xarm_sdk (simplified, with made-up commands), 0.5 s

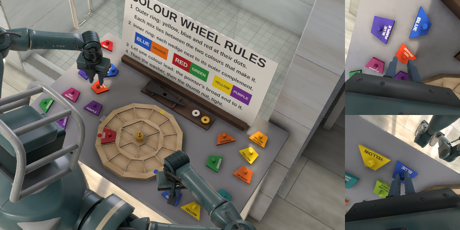R 330 -231 21, 0 0 -100, -64 77 0, 12. L 524 252 51, 0 1 -100, 33 -94 -1, 27. Base. Camera -205 -528 1401, 47 29 -83, 56 -83 4
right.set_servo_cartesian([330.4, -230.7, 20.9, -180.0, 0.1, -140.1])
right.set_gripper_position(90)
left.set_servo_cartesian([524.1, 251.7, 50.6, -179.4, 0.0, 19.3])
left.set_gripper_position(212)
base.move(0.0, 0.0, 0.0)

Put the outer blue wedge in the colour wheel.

right.set_servo_cartesian([343.0, -197.6, 47.7, -181.0, -0.7, -121.9])
right.set_gripper_position(59)
left.set_servo_cartesian([524.4, 251.6, 50.5, -179.4, 0.0, 19.3])
base.move(-0.2, -0.1, 0.0)
